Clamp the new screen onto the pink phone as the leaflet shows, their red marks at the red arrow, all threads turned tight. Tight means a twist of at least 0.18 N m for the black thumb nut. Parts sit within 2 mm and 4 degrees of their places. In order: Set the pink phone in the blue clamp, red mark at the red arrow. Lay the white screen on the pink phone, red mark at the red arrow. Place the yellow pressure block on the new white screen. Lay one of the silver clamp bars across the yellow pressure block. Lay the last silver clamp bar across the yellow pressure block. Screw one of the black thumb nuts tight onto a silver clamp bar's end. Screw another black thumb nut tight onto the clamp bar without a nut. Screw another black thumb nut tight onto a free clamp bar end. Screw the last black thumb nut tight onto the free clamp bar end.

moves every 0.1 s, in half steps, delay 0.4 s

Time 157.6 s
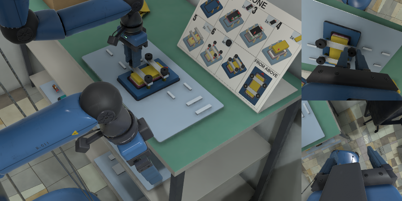C546 R499671376535593512537498407094e405635344 L486702497501600500452500588026e416639458

L497502497500618500500
L496502498500618500500
L497502500500616500500
L497502500500618500500
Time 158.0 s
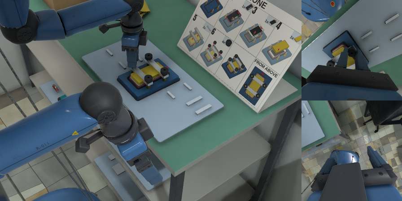C546 R499671376535593512537498407094e405635344 L486702497500600500538500593026e416639458

L497502500500618500500
L497502500501616501500
L499502501500616500500
L499502501500608500510
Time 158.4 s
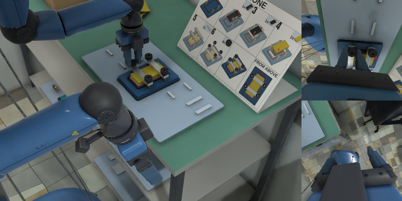C546 R499671376535593512537498407094e405635344 L486702496500600500596500529026e416639458

L500502500501570501507
L500502500501520501500
L500502500500458500500
L500500500500406500500
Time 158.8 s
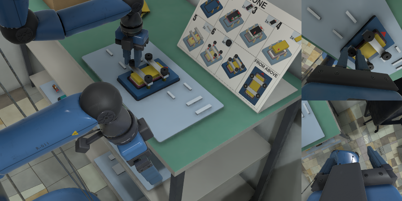C546 R499671376535593512537498407094e405635344 L485702497500600500583500444026e416639458

L500500500500386500500
L500498500500384500500
L500498500500384500500
L500500500500384500500
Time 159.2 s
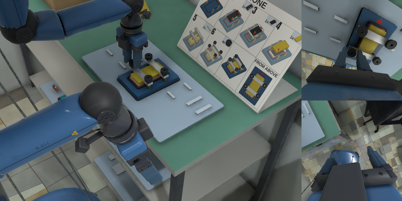C546 R499671376535593512537498407094e405635344 L485703497500600500585500447033e416639458

L500500500500384500500
L500500500500384500500
L500500500500384500500
L500500500500384500500
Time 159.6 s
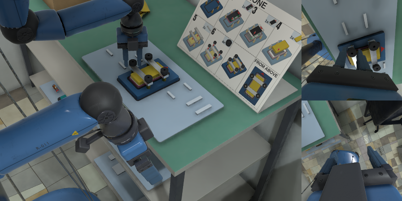C546 R499671376535593512537498407094e405635344 L485703497500600500597500522033e416639458

L500500500500382500500
L500498500500384500500
L500498500500384500500
L500500500500384500500
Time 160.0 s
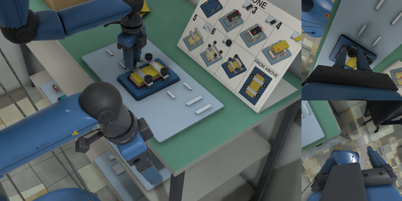C546 R499671376535593512537498407094e405635344 L485703497500600500544500590033e416639458

L500500500500384500500
L500500500500384500500
L500500500500384500500
L500500500500384500500
